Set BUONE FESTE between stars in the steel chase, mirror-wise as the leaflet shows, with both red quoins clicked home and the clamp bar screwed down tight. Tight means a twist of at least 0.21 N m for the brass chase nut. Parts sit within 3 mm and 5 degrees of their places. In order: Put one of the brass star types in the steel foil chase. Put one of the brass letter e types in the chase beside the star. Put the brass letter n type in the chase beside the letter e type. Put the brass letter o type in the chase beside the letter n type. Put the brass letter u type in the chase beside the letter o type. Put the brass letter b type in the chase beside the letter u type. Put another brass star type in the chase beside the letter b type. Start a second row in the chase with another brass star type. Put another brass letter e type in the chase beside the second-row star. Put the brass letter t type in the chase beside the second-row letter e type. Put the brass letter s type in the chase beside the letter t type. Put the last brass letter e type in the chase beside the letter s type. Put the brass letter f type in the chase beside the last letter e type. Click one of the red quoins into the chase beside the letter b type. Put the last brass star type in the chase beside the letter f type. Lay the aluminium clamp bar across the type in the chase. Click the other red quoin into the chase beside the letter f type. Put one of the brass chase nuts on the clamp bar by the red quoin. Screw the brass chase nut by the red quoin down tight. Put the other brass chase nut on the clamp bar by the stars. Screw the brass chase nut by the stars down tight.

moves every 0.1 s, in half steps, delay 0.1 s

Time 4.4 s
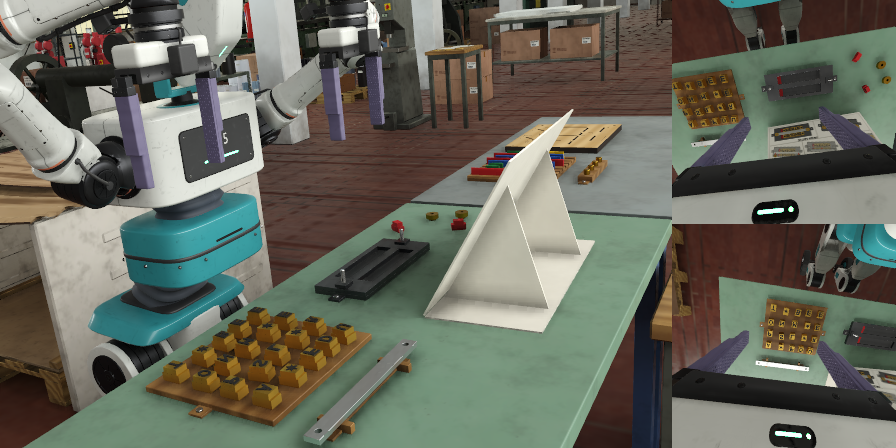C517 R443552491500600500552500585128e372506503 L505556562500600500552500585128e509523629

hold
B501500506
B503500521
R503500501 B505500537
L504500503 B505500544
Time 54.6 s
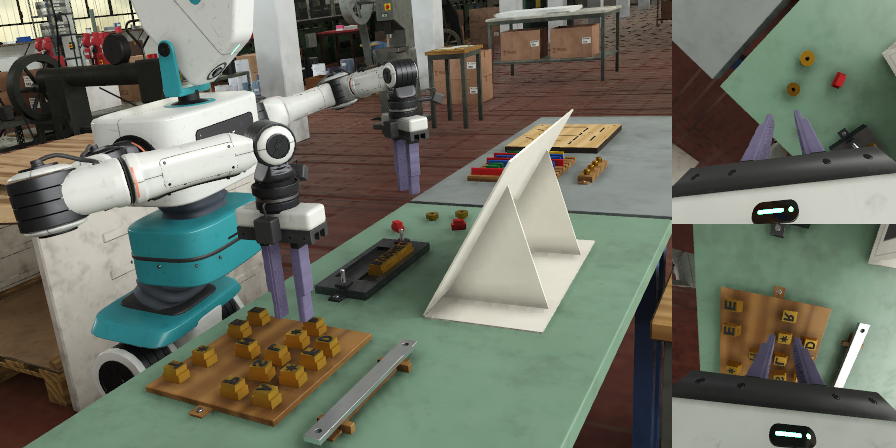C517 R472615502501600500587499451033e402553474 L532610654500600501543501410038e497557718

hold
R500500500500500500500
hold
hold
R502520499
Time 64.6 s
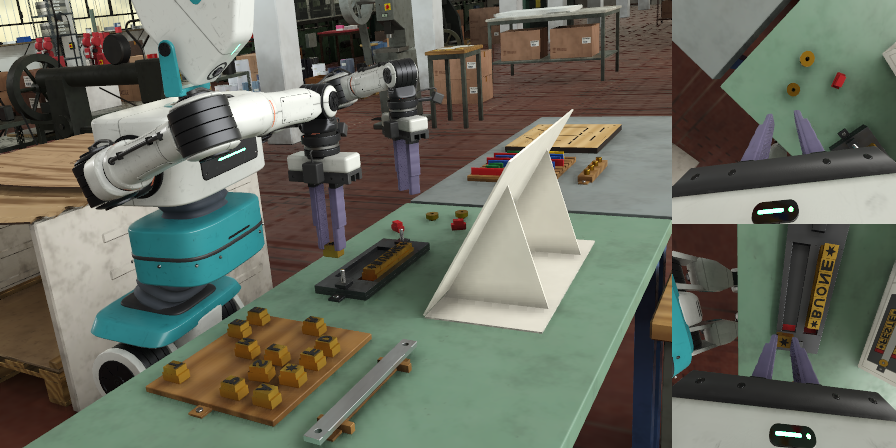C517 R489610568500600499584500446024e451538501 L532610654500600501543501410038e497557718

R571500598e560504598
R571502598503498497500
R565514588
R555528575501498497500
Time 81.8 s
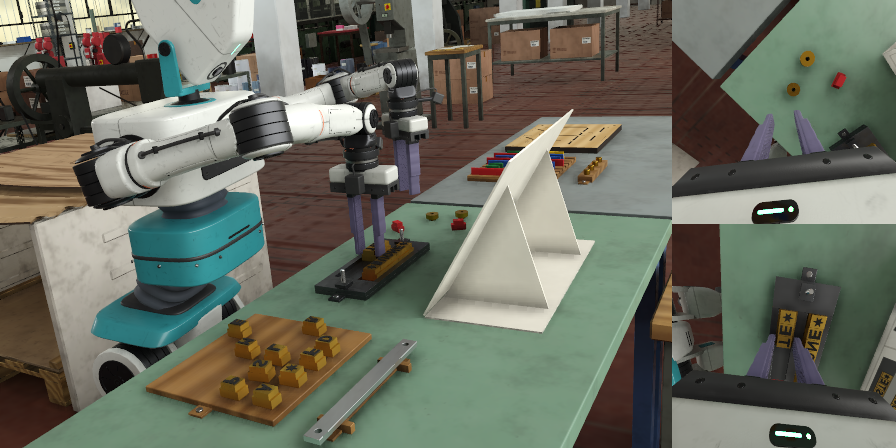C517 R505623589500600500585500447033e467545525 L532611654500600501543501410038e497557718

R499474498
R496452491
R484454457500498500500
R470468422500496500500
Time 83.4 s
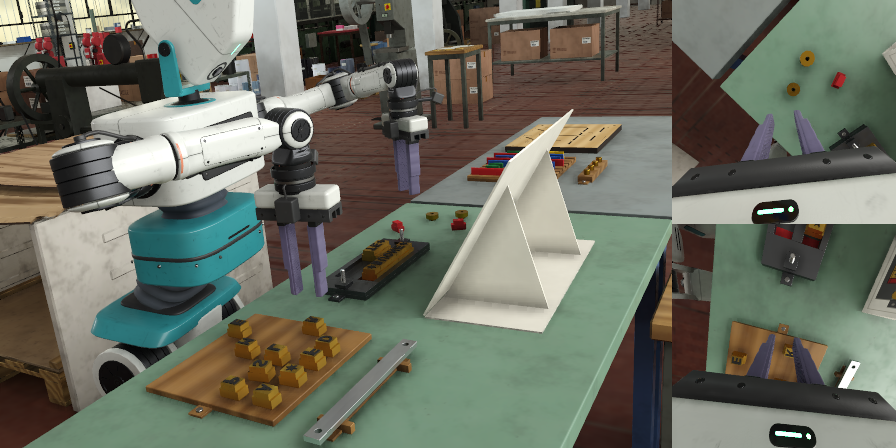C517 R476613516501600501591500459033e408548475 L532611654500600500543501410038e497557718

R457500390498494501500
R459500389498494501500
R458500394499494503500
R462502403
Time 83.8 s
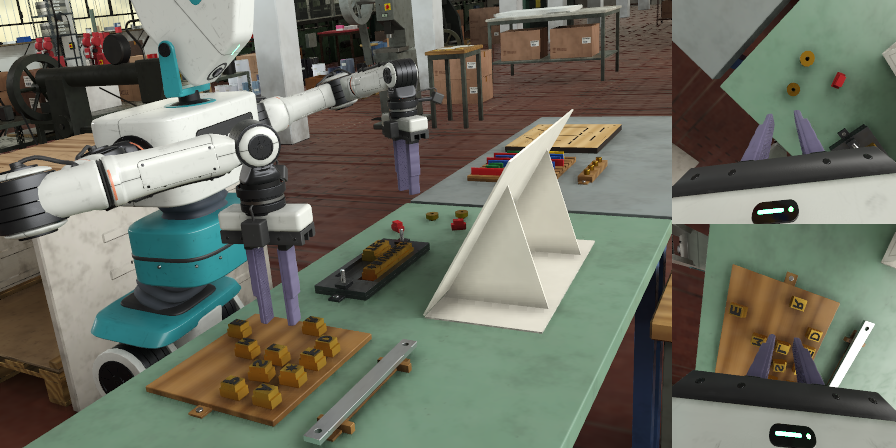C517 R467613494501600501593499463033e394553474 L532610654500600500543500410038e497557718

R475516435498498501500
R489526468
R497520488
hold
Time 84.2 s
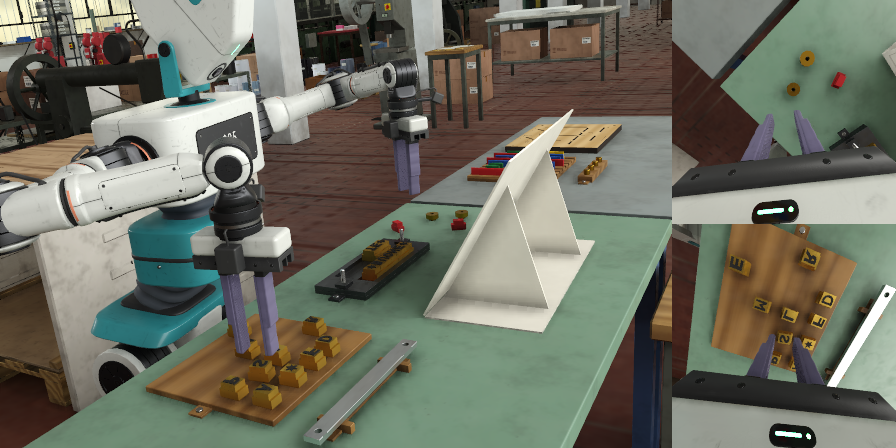C517 R461616479500600501594500465033e386557474 L532610654500600501543501410038e497557718

R500502500
hold
hold
hold
R500518500
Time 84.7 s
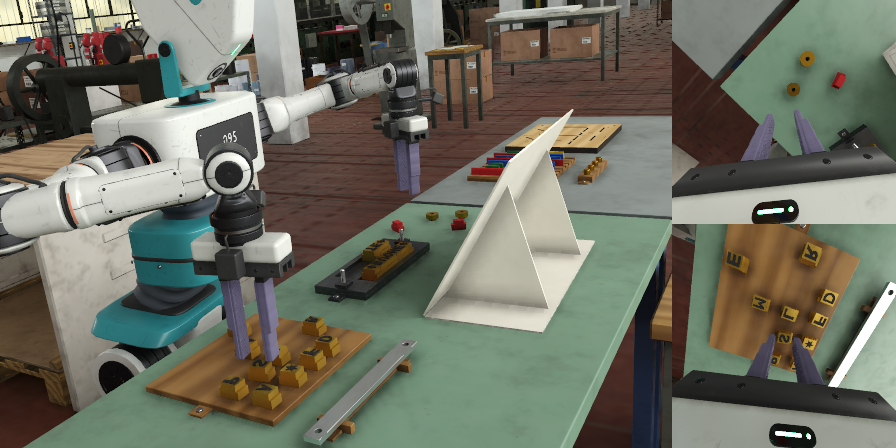C517 R461617479500600500594500465033e386557474 L532610654500600501543501410038e497557718

R500534500498502501482e500500500
R500526500
hold
hold
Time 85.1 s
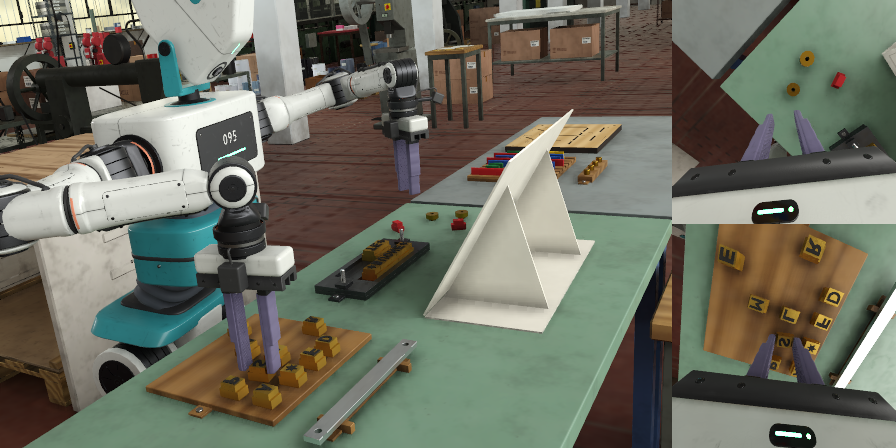C517 R461622479500600499593500464033e386557474 L532610654500600501543501410038e497556718

R500500500
hold
R500496500
R500474500
R504450505500502500500
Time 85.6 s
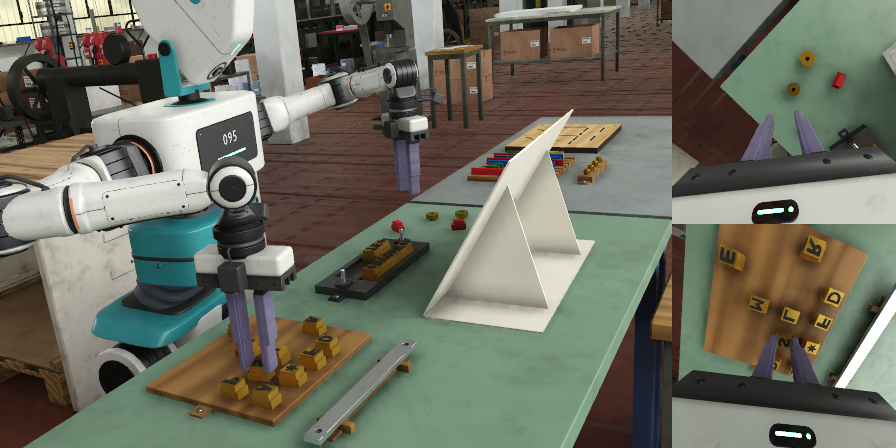C517 R461621479500600500593500464024e386557474 L532611654500600501543501410038e497557718

R514444533
R526452567500504500500
R534472592500504500500e555474501
R539490605500504500500e564470504
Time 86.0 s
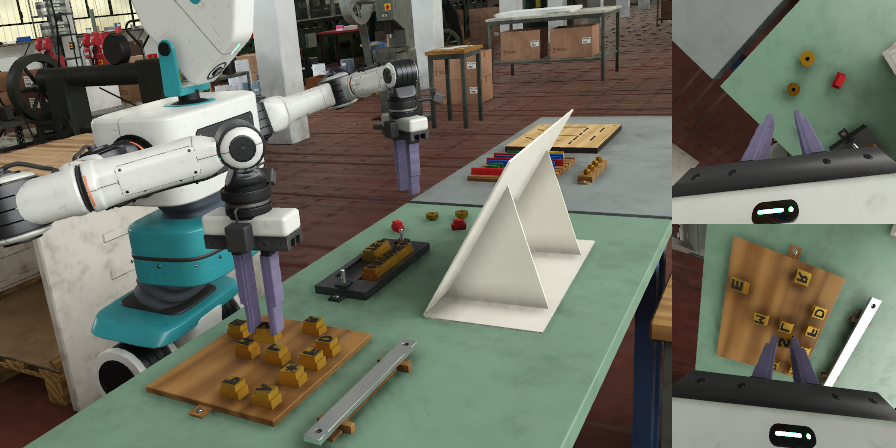C517 R465610489500600499592500462024e391554474 L532610654500600501543501410038e497557718

R541500611502506499500e575472508
R542500612502506499500e582472514
R544500612502504499500e589472522
R544500612502504499500
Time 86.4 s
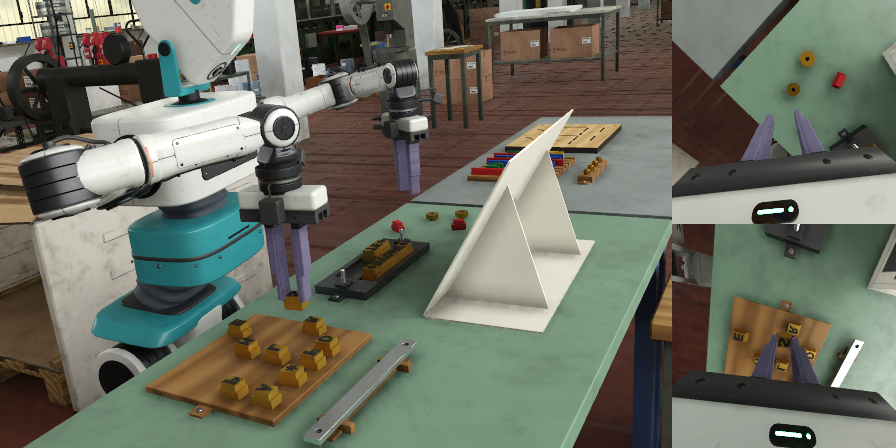C517 R476610517500600499591500458024e413546477 L532611654500600501543501410038e497557718

R542500612502506499500
R541500611502506499500
R543500610502506499500e591478553
R544498612502506499500e589478563
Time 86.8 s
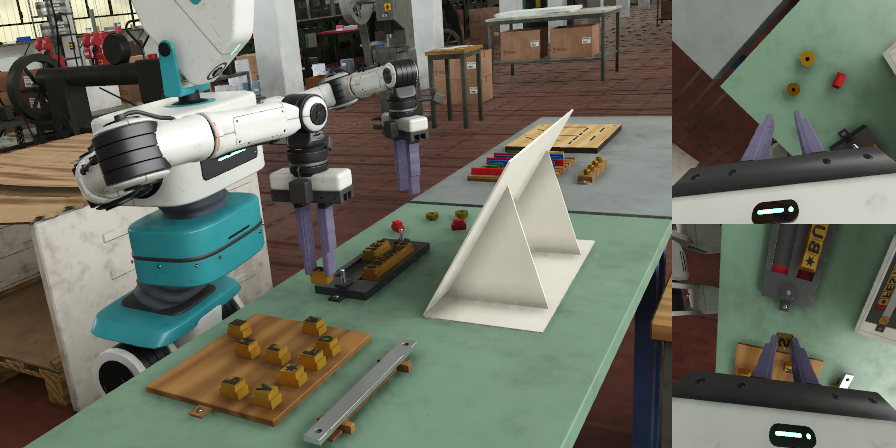C517 R484610538499600499589500455024e429542484 L532610654500600501543501410038e497557718

R544498612501504497500e582482568
R544500612501504497500e579488576
R544500612504506498500e573492582
R541502609502506499500
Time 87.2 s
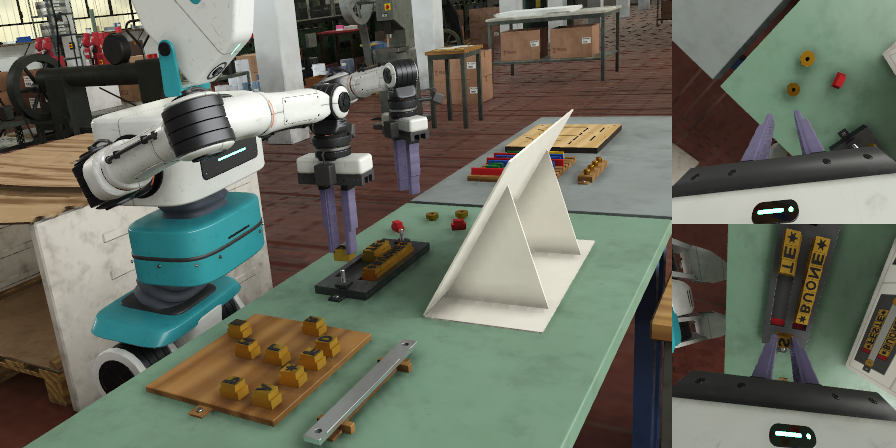C517 R495610566499600499587500450024e453537505 L532611654500600501543501410038e497557718

R539514599501504497500
R534530583501504497500
R519540546
R508540514
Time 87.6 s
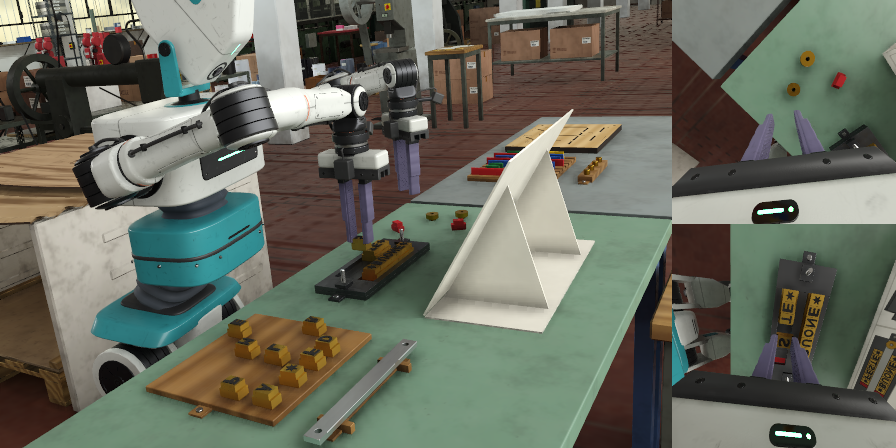C517 R501614583500600499585500448024e462539518 L532611654500600501543501410038e497557718

R502526499
R499510498
hold
hold
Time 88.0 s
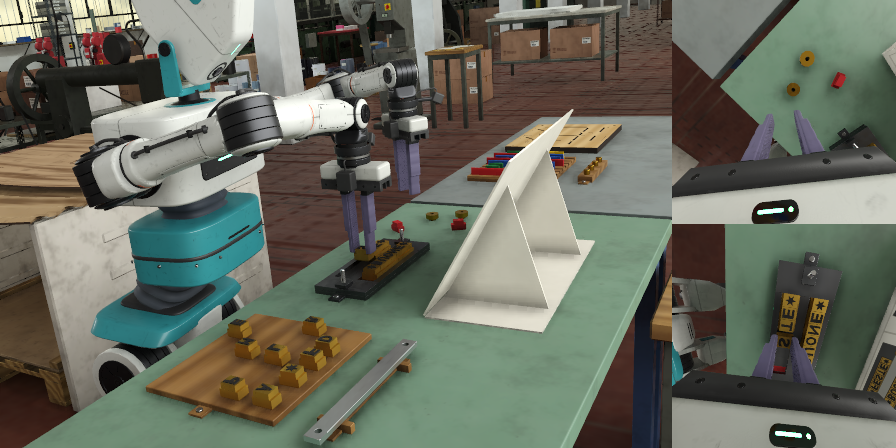C517 R502619583500600500585500448024e464542519 L532610654500600501543501410038e497557718

hold
R503502501
R504504505500498500500
R505512507
R504518505
R501514502
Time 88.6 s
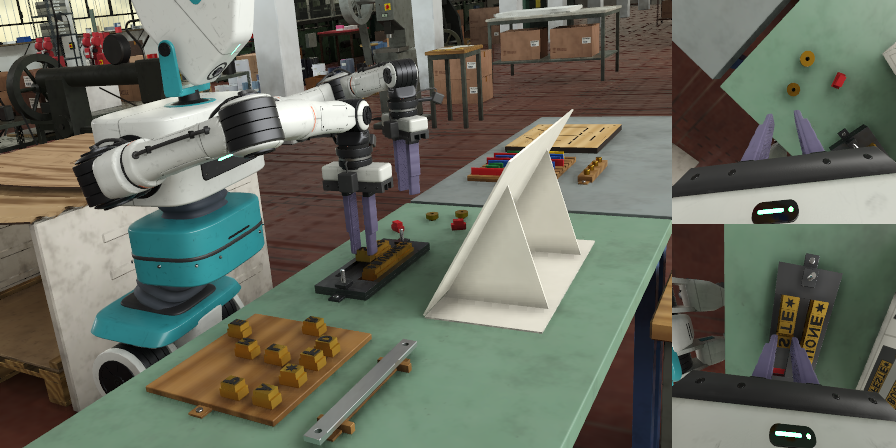C517 R502621584500600500586500449024e465544521 L532610654500600501543501410038e497557718

hold
hold
R500502500500500500514 L486502476
R500502500500500500509 L470506449
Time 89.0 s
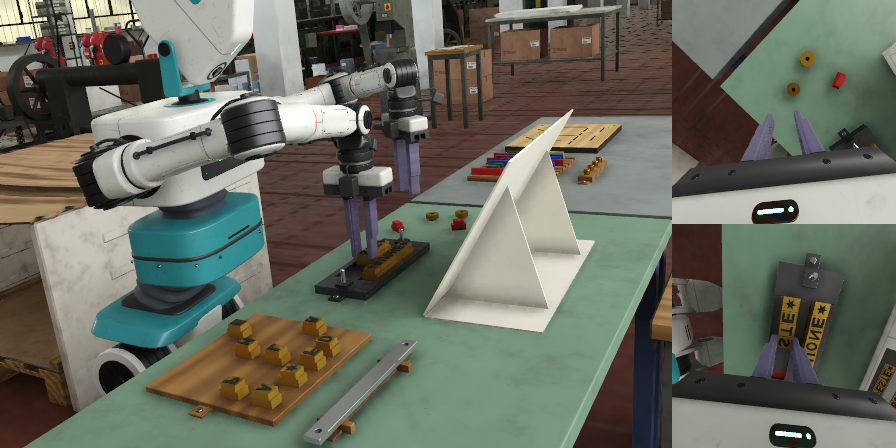C517 R502622585500600500586500449024e465544521 L531611653500600501543501410038e498556717

L457514427
L452522420
L467532447
L487538479498500501500
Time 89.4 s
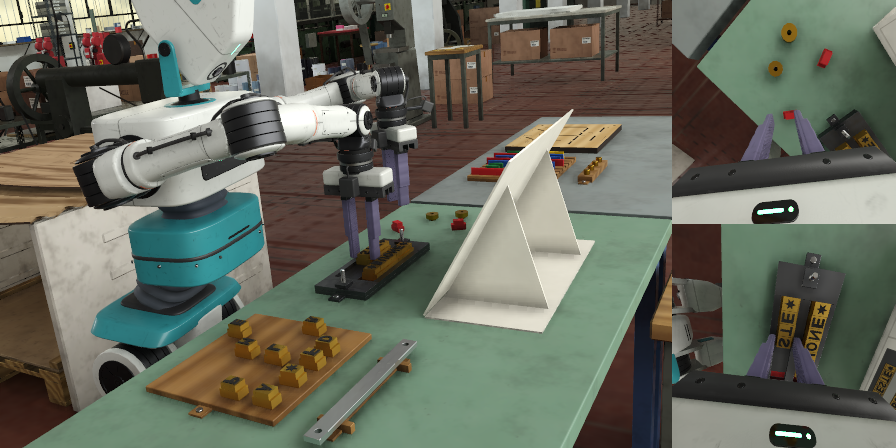C517 R502623584500600500586500449033e465544521 L522614638500600501543501409038e505556709

L497528497
R500494500 L500512500
R499470498 Le497494503
R494448490
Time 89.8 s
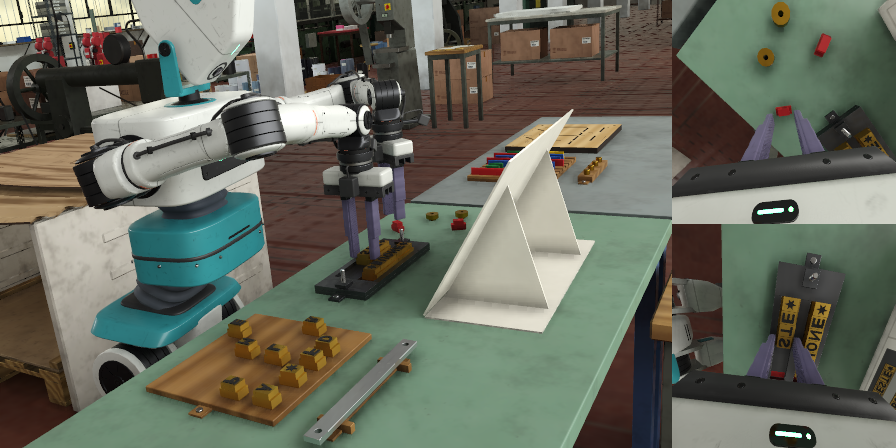C517 R502621584500600500586500449033e464542520 L521619637500600500543501410038e505557710

R468454455
R439474419
R425488403e429486402
R421496398e418492402
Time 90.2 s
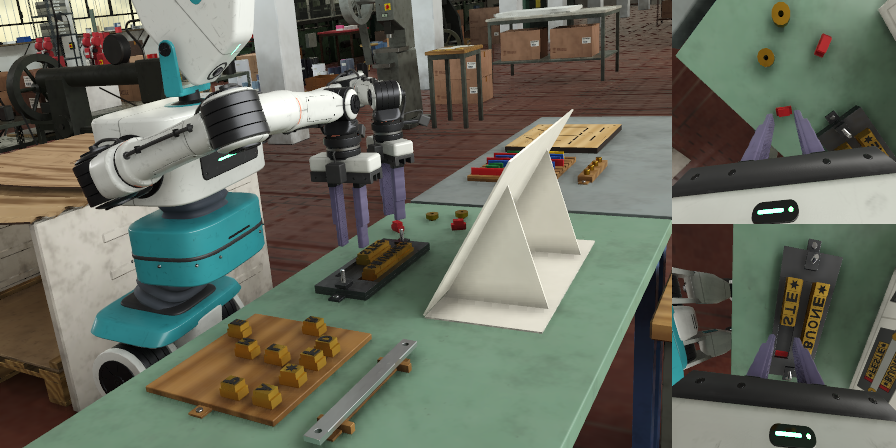C517 R495613575501600500586499449033e458539510 L521619637500600500543500410038e505556710

R420500397e409502406
R420502397
R420502397
R419502397
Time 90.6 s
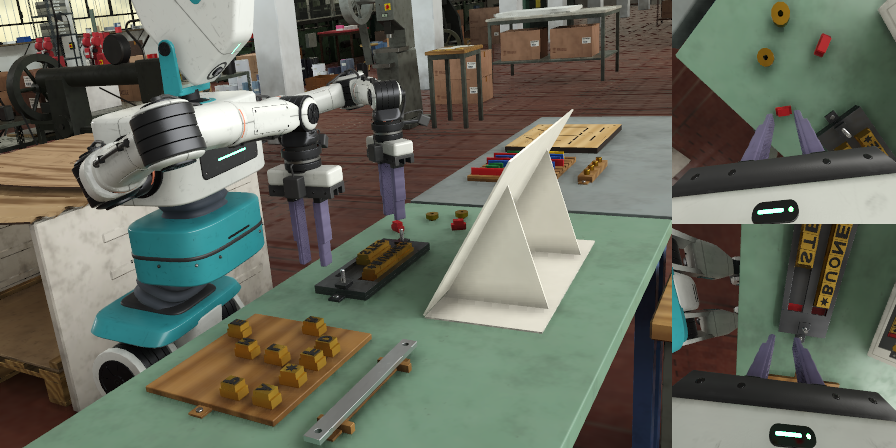C517 R475613550501600500586499449033e430540485 L521619637500600500543500410038e505556710

R419502397499502503500
R420500397e360534454
R421500398e356536471
R427504407
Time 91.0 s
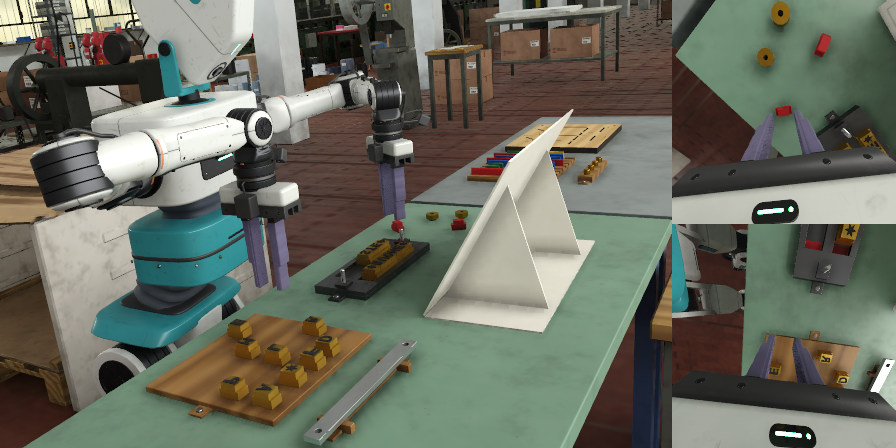C517 R460613530501600501585499448033e407546476 L521619637500600500543500410038e505556710

R450516436
R473526466
R489522485
hold
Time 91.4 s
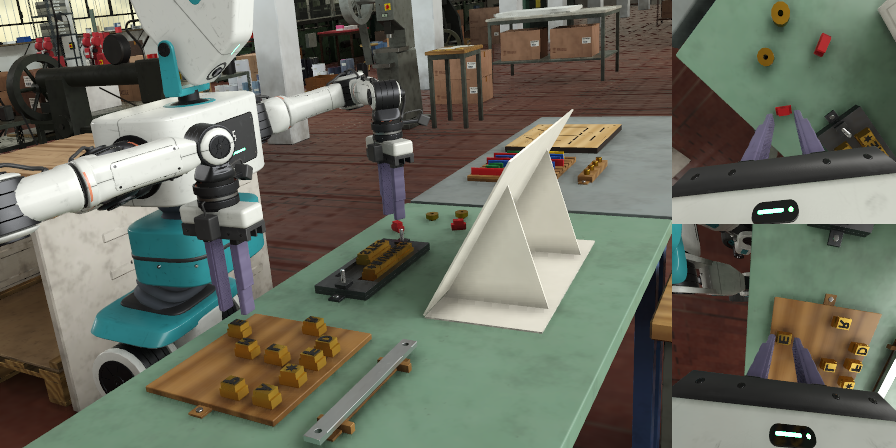C517 R448616516501600501585500448033e385555474 L521619637500600500543500410038e505556710

hold
R500500500
hold
hold
R500520500
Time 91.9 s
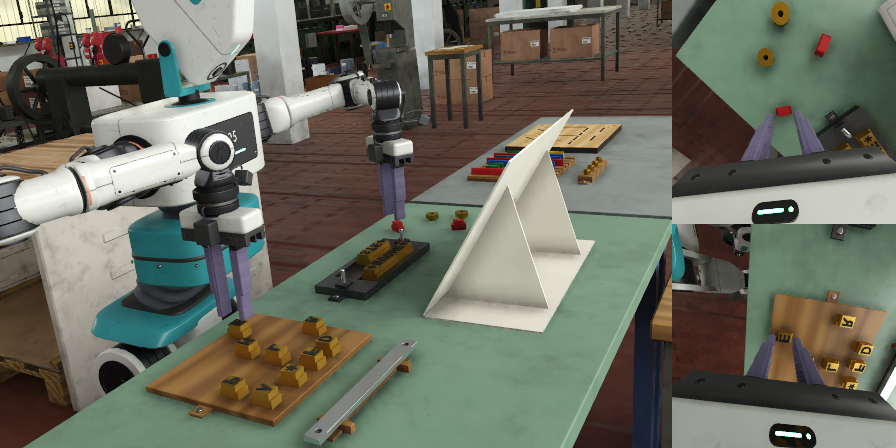C517 R448617516500600500585500448033e386555474 L521619637500600500543500410038e505556710

R500536500500500500482
R500526500
R500508500
R500500500 L500500500
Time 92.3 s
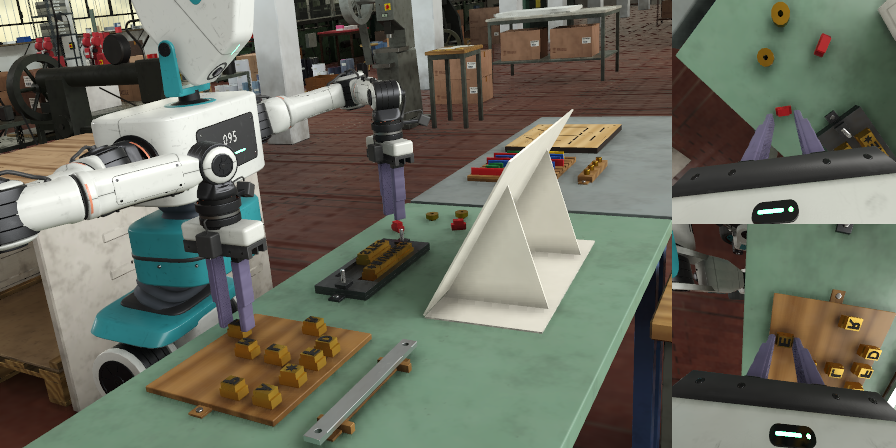C517 R448622515500600500585500448027e386556474 L521619637500600500543500410038e505556710

R500496500
R500470500
R504446505
R527444534
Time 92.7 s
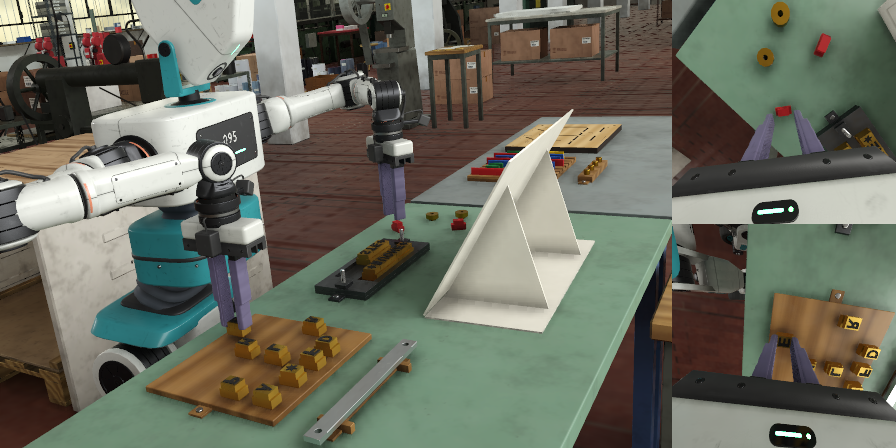C517 R448619515500600500585500448024e385556474 L521619637500600500543500410038e505556710

R554456567e604442507
R572476589e631438517
R577492598e639450533
R579500602e636462546
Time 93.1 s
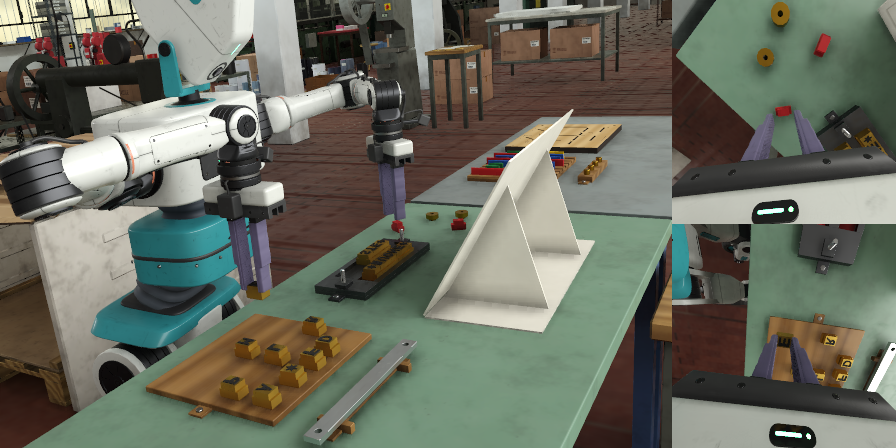C517 R459610528500600499585500448024e405545476 L521619637500600500543500410038e505556710

R580500603e628470558
R581500603e617476568
R581500603e608484577 L500500500
R581500601e598490585
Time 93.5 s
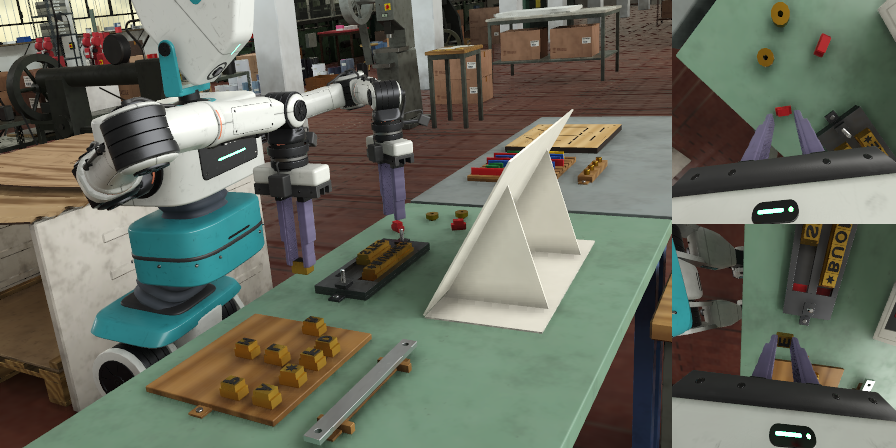C517 R476610550499600499585500448024e435537489 L521619637500600500543500410038e505556709

R581502601e589496589
R576512594e575504586
R565526584
R540540549
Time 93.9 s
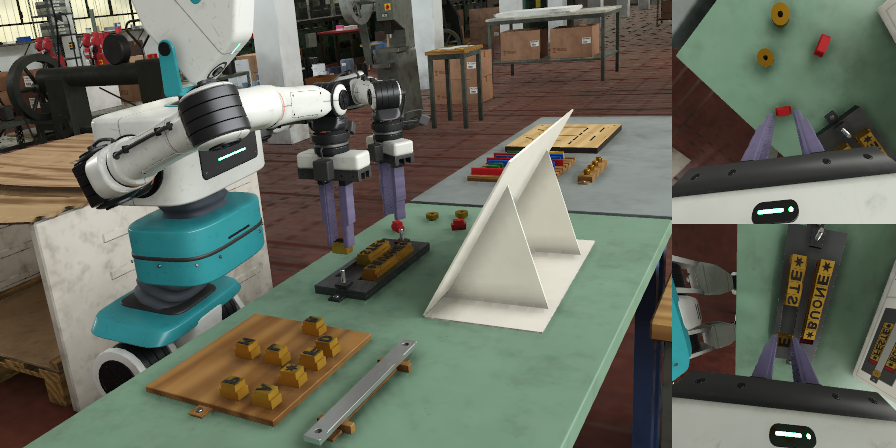C517 R494611572499600499585500448024e456536509 L521619637500600500543500410038e505556709

R515544515
R504530500
R502512499
R502502499
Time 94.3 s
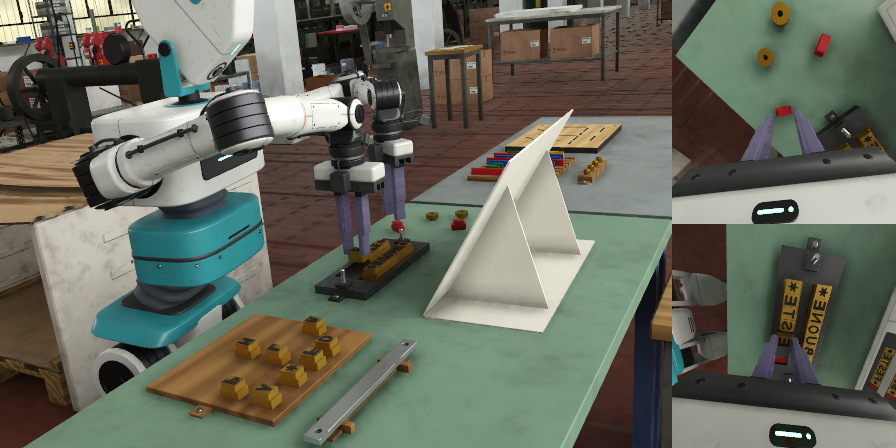C517 R499619579500600500585500448024e461541515 L521619636500600500543500410038e505556710

hold
hold
hold
R501502502
R502506504
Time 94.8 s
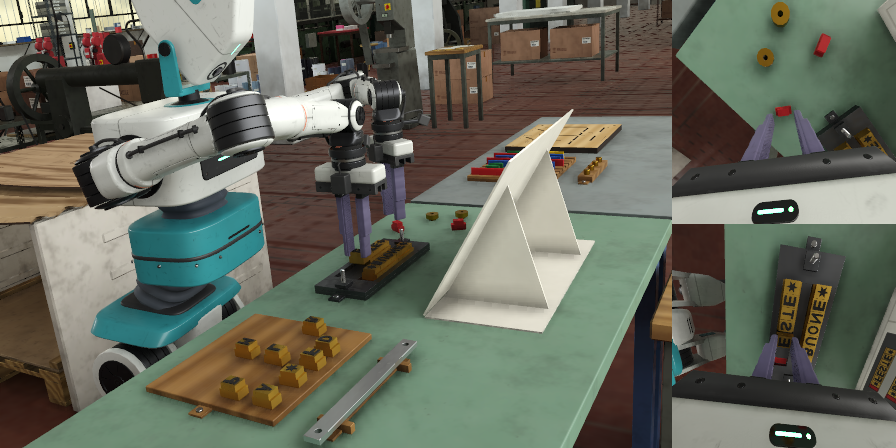C517 R499619579500600500585500448024e461541515 L521619637500600500543500410038e505556710

R502514506
R502518506
R501514502
hold
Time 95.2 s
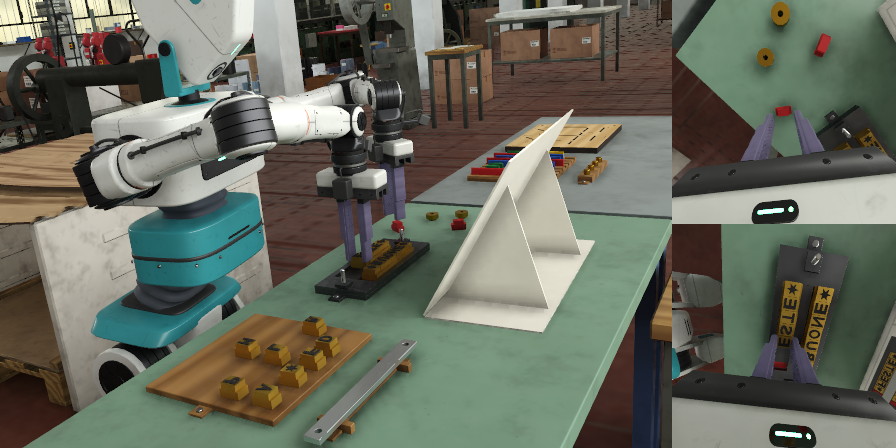C517 R499622580500600500585500448024e462542516 L521619637500600500543500410038e505556710

R500500500
hold
R500502500500500500515
R500502500500500500509
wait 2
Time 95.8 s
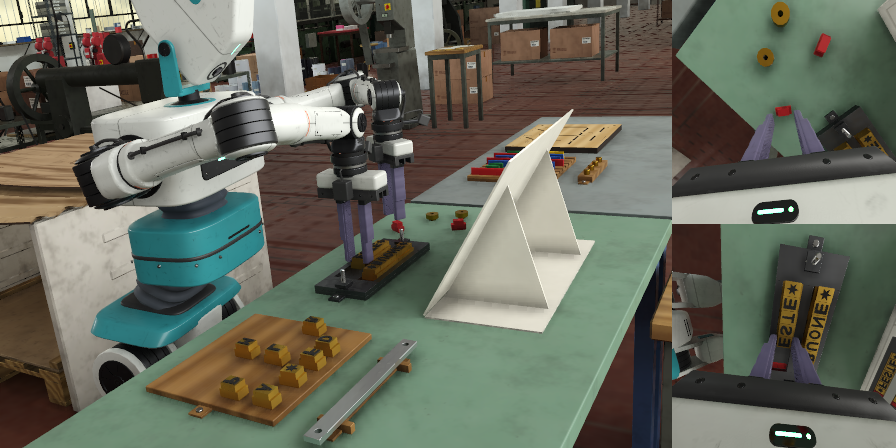C517 R499623580500600500585500448039e462543516 L521619637500600500543500410038e505556710

hold
hold
R500494500
R499472498
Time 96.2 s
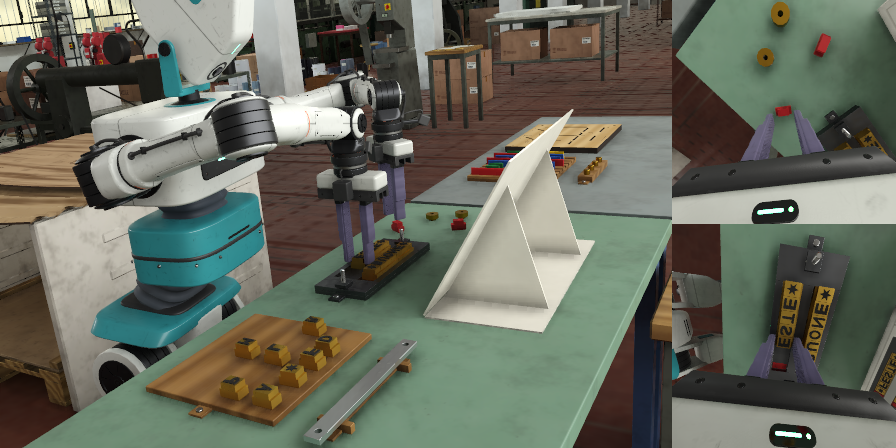C517 R499623580500600500585500448033e462543516 L521619637500600500543500410038e505556710

R497450488
R490454450
R481470408
R477486386
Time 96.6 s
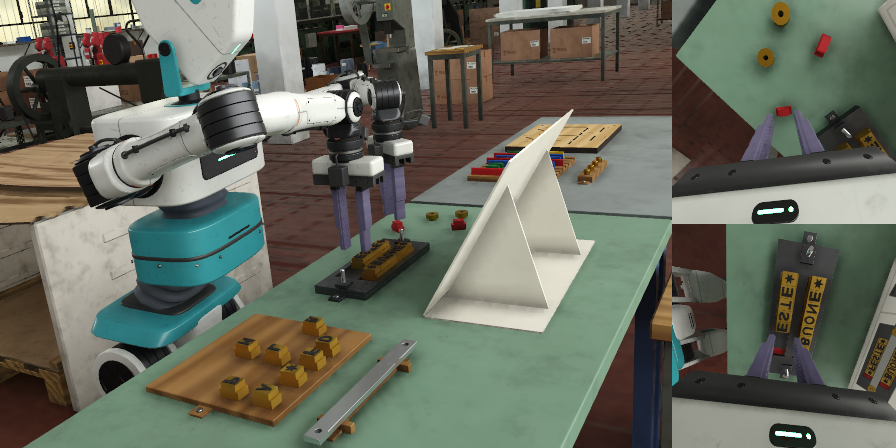C517 R498614572500600500585500448033e459539512 L521619637500600500543500410038e505556710

R476496380
R476500378e423506424
R473500377498502501500e418506432
R474500379e418516439
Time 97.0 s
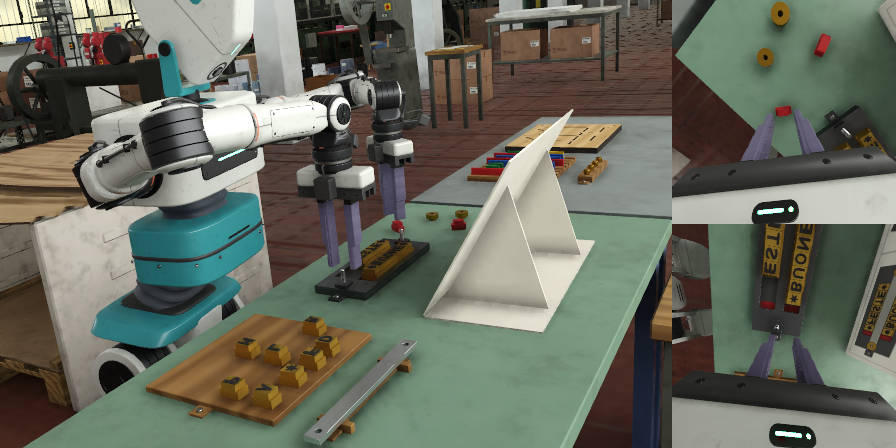C517 R492613545501600501585500448033e442540493 L521619637500600500543500410038e505556710

R474502379e420518449
R476502378e421518457
R476500378e423516465
R476500378498502501500
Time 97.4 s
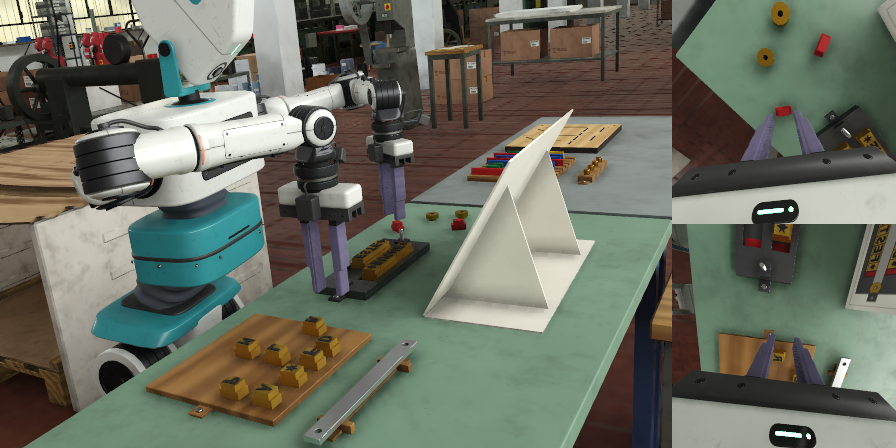C517 R485613515501600501585500447033e419545479 L521619637500600500543500410038e505556710

R476498378
R475500383
R478502394
R485514428498502501500
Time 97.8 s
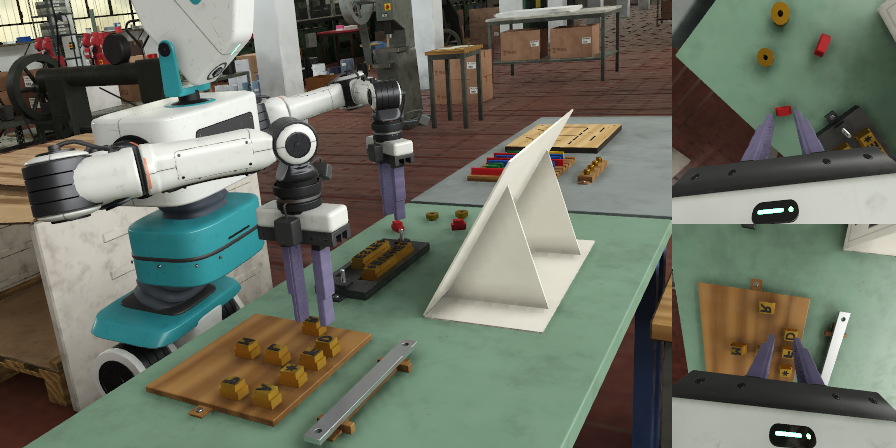C517 R480613489501600500585500447033e406550475 L521619637500600500543500410038e505556710

R494526464
R498520486
R500508496
hold
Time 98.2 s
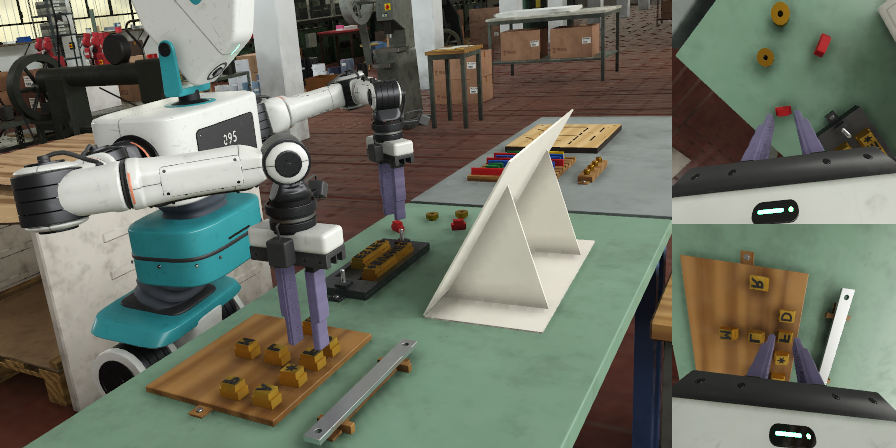C517 R479617484500600500584500446033e404551474 L521619637500600500543500410038e505556710

hold
R501500502
hold
R500502500
R500518500
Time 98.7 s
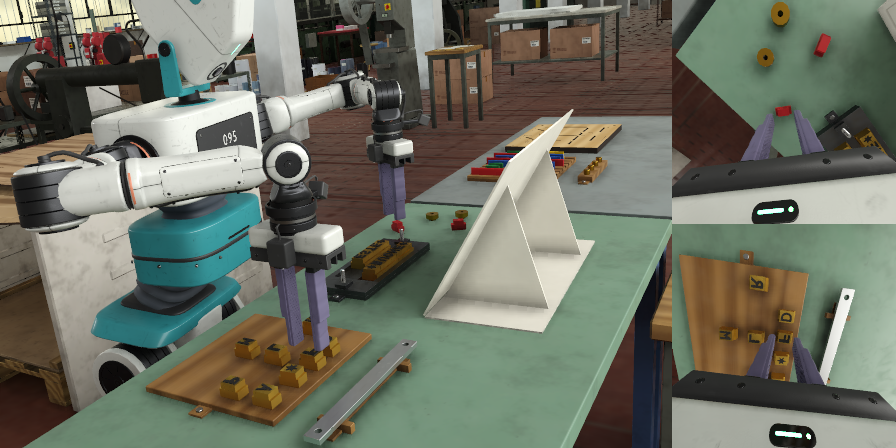C517 R479617484500600500584499446033e404551474 L521619637500600500543500410038e505556710

R501534502501500502482
R501526502
hold
R500500500
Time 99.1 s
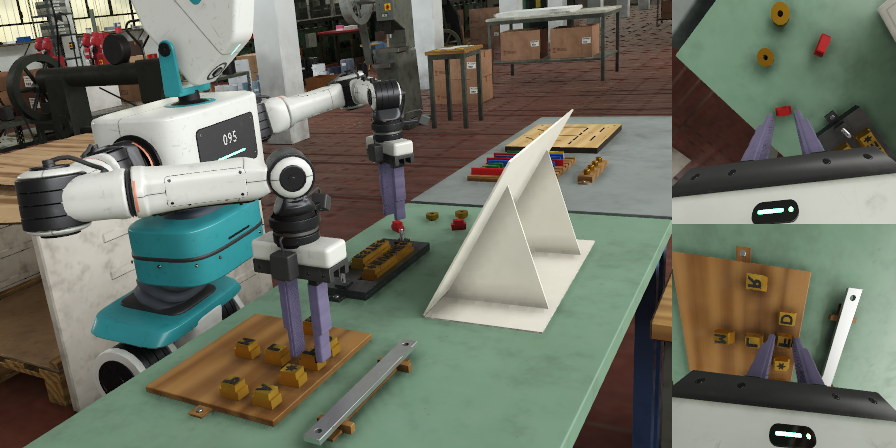C517 R479622484499600500584500446033e405553474 L521619636500600500543500410038e505556710

hold
hold
R500496500
R500472500
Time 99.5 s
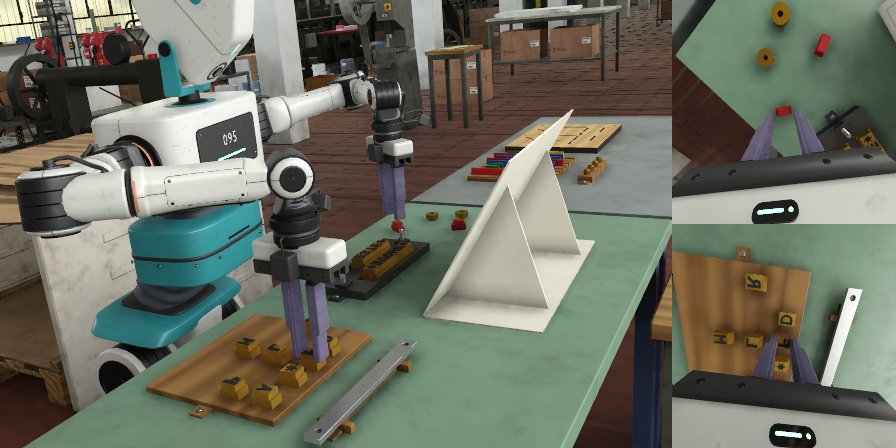C517 R479622484499600500584500446024e405553474 L521619637500600500543500410038e505556710

R500448506e499480503
R508442540e511472506
R515454578500500500500e530472509
R519474605e544476512
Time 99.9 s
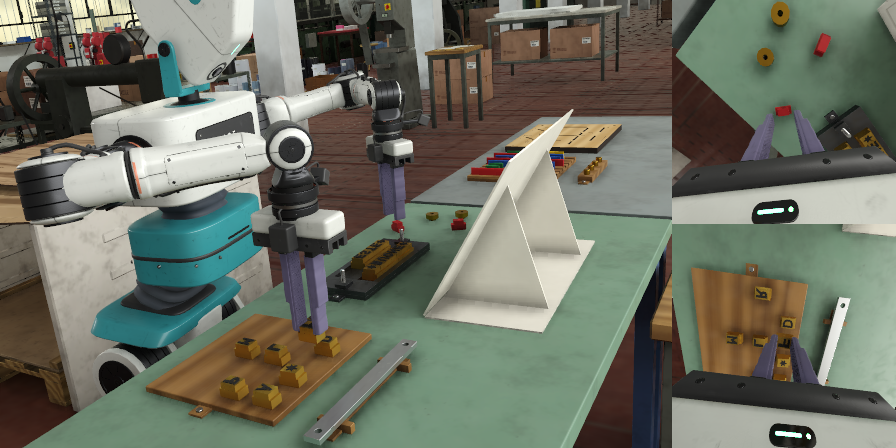C517 R480612490500600500584500446024e406549475 L521619636500600500543500410038e505556710

R520492617500498500500e554478516
R523500623e563480522
R523500623e570480527
R523500623e572480533
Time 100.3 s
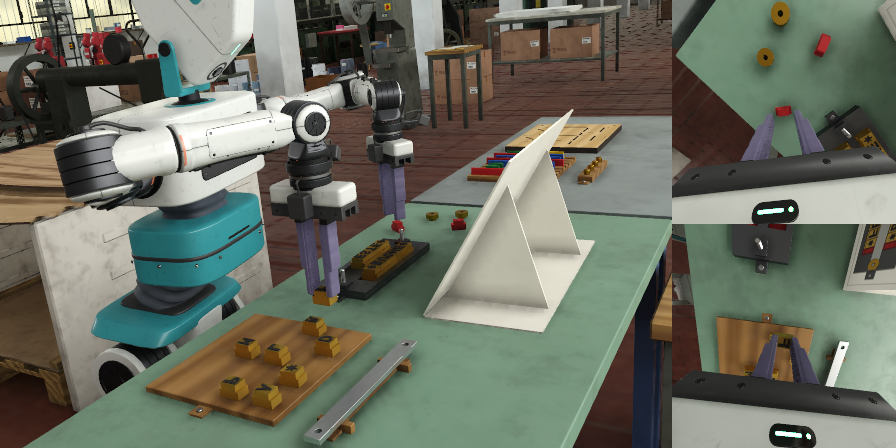C517 R485610516500600499584500447024e418544479 L521619637500600500543500410038e505556710

R523500623502498499500e576480542
R523498623e580480551
R523498623e582482561
R523500623e578484567
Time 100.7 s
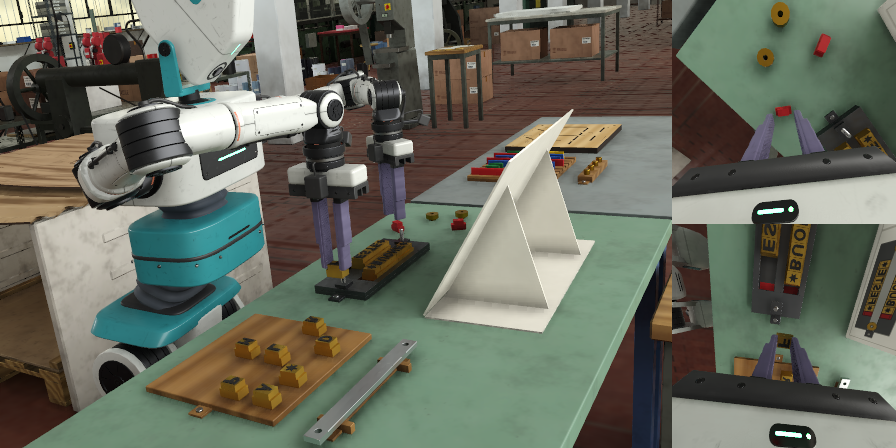C517 R490610544500600499585500447024e436539488 L521619636500600500543500410038e505556709

R521502619502498499500e572486574
R520512611
R518526596
R510538556
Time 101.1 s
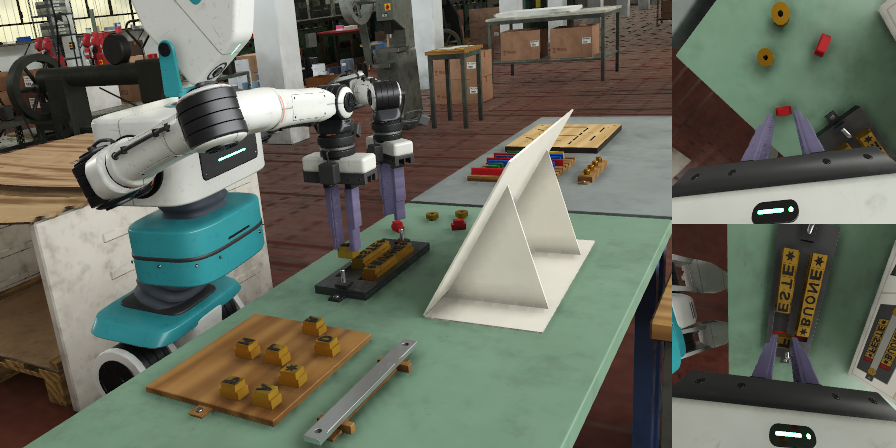C517 R495612569499600499585500448024e453536505 L521619637500600500543500410038e505556709

R505542517
R500528500
R501510497
hold
